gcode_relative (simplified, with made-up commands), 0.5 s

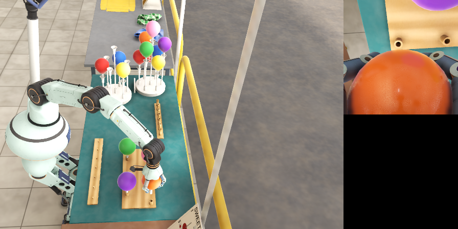R 430 -519 148, 0 0 -100, 69 72 0, 51, tips 0 -36 146, 29 17 146, -27 16 146. Base. Camera 161 -1459 1435, 25 72 -65, 96 -26 8

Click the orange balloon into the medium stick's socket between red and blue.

G91 G1 X-19.9 Y86.2 Z73.0 A0.1 B-0.1 C3.8 S36.2
